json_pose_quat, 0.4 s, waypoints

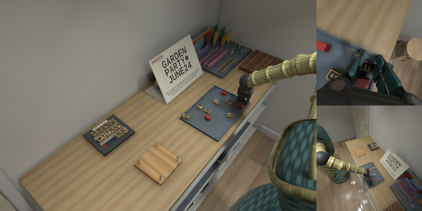R 568 -864 45, 10 -41 -91, -97 -24 0, 31. Base. Camera 124 343 1149, 50 -50 -71, -70 -71 1
{"arm": {"position": [0.568, -0.864, 0.045], "rotation": [0.134, 0.768, -0.603, 0.171], "gripper": 0.031}, "base": [0.000, 0.000, 0.000]}

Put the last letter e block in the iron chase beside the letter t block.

{"arm": {"position": [0.568, -0.864, 0.050], "rotation": [0.134, 0.769, -0.602, 0.168], "gripper": 0.023}}
